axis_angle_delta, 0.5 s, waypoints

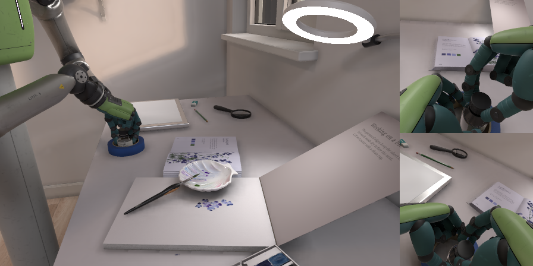R 353 106 69, -18 28 -94, 85 53 0, 21, tips 15 28 124, 24 63 126, 6 66 125, -10 41 58, -21 41 52. L 351 117 31, 25 -66 -71, -94 -34 0, 22, tips 17 -21 125, 16 -70 125, 7 -45 63, -10 -43 56, -22 -42 51. Camera 788 -635 385, -24 90 -37, 97 24 -3

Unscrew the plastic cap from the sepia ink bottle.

right position: 0.1 -0.1 0.0; rotation: 0.02 0.01 1.00 25.8; gripper: 0.6; thumb: 0.1 1.7 -0.5; index: -0.2 -1.0 -0.3; middle: 0.1 -0.8 -0.3; ring: -0.1 0.2 -0.2; little: 0.0 0.1 -0.1
left position: 0.0 0.0 -0.2; rotation: 0.14 0.97 0.21 0.2; gripper: 0.7; thumb: 0.1 -2.1 -0.6; index: 0.2 1.8 -0.5; middle: 0.0 0.0 0.0; ring: 0.0 0.0 0.0; little: 0.0 0.0 0.0
